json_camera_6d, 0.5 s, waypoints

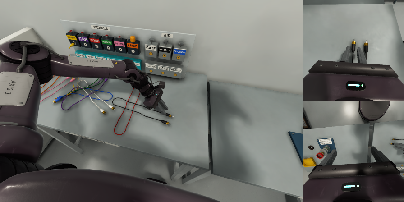R 442 35 227, 0 62 79, -97 -19 15, 110. L 67 47 651, 59 67 45, -39 72 -57, 23. Base. Head 14 52. Camera 582, 0 -61 -79
{"right": {"position": [0.442, 0.035, 0.227], "rotation": [-0.242, 0.765, -0.597, -0.970, -0.191, 0.148], "gripper": 0.110}, "left": {"position": [0.067, 0.047, 0.651], "rotation": [0.703, -0.159, -0.693, -0.394, 0.725, -0.566], "gripper": 0.023}, "base": [0.000, 0.000, 0.000], "head": [0.244, 0.906]}

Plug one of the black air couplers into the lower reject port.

{"right": {"position": [0.442, 0.035, 0.227], "rotation": [-0.241, 0.765, -0.598, -0.971, -0.191, 0.147], "gripper": 0.110}, "left": {"position": [0.086, 0.068, 0.666], "rotation": [0.700, -0.155, -0.697, -0.400, 0.723, -0.563], "gripper": 0.023}, "base": [0.000, 0.001, 0.001], "head": [0.243, 0.906]}
